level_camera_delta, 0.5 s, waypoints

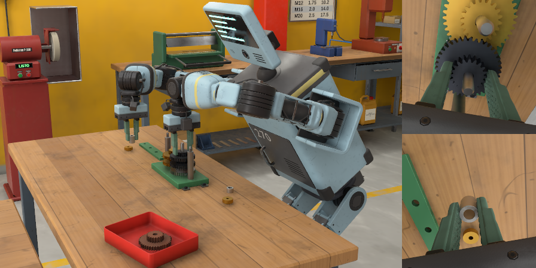R -255 561 1973, -1 100 -1, -90 -1 -44, 21. L -63 544 1753, 1 100 0, 89 -1 45, 41. Base. Camera 643, 0 27 96, 100 0 0

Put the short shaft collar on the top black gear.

R570428429500500500479 L532432474500500500499 B500500500
